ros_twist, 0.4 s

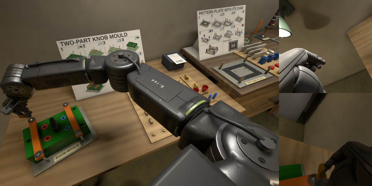R 609 113 121, 0 -1 -100, 73 68 -1, 5, tips 13 27 104, 13 52 106, 5 38 55, -8 36 49, -18 35 44. L 476 344 345, 0 0 -100, -100 0 0, 81, tips 13 10 103, 18 -89 104, 3 -90 105, -11 -90 102, -24 -88 86. Base. Head -38 46. Camera 117 -47 536, 55 -43 -72, -62 -78 0

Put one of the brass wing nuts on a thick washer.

right_twist: {linear: {x: 0.002, y: 0.001, z: -0.003}, angular: {x: 0.00, y: 0.00, z: 0.00}}
right_gripper: {position: 0.000}
right_thumb: {thumb_x: 0.000, thumb_y: -0.007, thumb_z: 0.002}
right_index: {index_x: -0.002, index_y: 0.007, index_z: 0.000}
right_middle: {middle_x: 0.000, middle_y: -0.002, middle_z: 0.003}
right_ring: {ring_x: 0.000, ring_y: 0.000, ring_z: 0.003}
right_little: {little_x: -0.001, little_y: -0.003, little_z: 0.003}
left_twist: {linear: {x: 0.000, y: -0.001, z: 0.000}, angular: {x: 0.00, y: 0.00, z: 0.00}}
left_gripper: {position: 0.081}
left_thumb: {thumb_x: 0.000, thumb_y: 0.000, thumb_z: 0.000}
left_index: {index_x: 0.000, index_y: 0.000, index_z: 0.000}
left_middle: {middle_x: 0.000, middle_y: 0.000, middle_z: 0.000}
left_ring: {ring_x: 0.000, ring_y: 0.000, ring_z: 0.000}
left_little: {little_x: 0.000, little_y: 0.000, little_z: 0.000}
cmd_vel: {linear: {x: 0.000, y: 0.000}, angular: {z: 0.000}}
head: {pan: 0.00, tilt: 0.00}
